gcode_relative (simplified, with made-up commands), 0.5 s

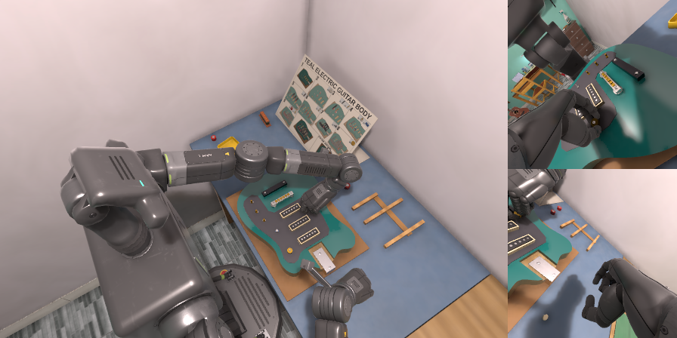R 379 -248 957, 0 0 -100, 100 8 0, 12, tips 18 28 106, 17 66 107, 7 44 74, -10 40 66, -21 39 60. L 470 35 889, -1 0 -100, 100 -10 -1, 10, tips 15 -33 124, 24 -58 125, 6 -58 125, -10 -43 56, -22 -42 51. Base. Camera 126 -319 1890, 21 50 -84, 86 -51 -9

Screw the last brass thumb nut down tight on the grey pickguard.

T1 G91 G1 X0.0 Y0.0 Z0.0 A0.0 B0.0 C0.0 S12.1
T2 G91 G1 X0.4 Y-0.6 Z0.0 A0.0 B-0.5 C16.4 S19.9
T2 M100 (thumb) 0.0 5.1 0.3
T2 M100 (index) 0.1 -4.8 0.2
T2 M100 (middle) 0.0 -4.9 0.3
